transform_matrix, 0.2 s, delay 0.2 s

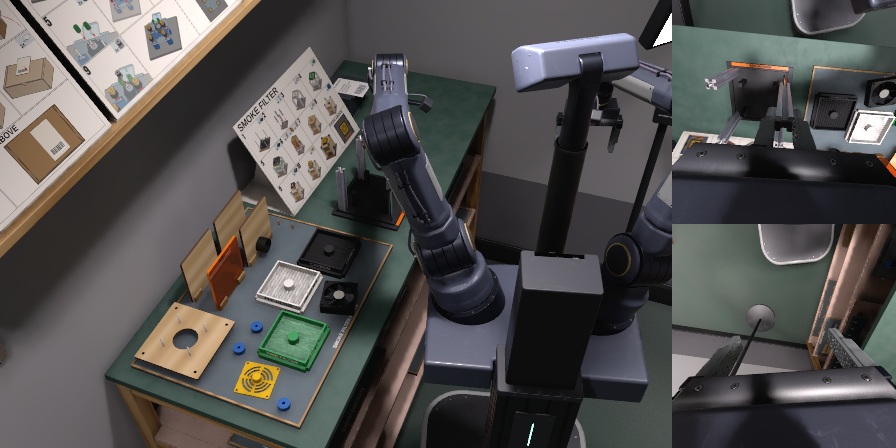R 362 -105 274, 0 0 -100, 0 100 0, 110. L 340 348 257, 0 1 -100, -97 26 0, 19. Base. Camera -1021 200 1345, 70 15 -70, 15 -99 -7
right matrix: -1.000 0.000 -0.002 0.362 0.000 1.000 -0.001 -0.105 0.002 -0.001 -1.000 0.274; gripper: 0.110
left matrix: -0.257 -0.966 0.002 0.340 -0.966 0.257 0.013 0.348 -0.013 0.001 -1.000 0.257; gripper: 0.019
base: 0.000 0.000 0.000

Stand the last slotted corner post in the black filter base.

right matrix: -1.000 0.000 -0.001 0.362 0.000 1.000 0.000 -0.105 0.001 0.000 -1.000 0.274
left matrix: -0.257 -0.966 0.002 0.340 -0.966 0.257 0.012 0.347 -0.012 0.001 -1.000 0.195; gripper: 0.000
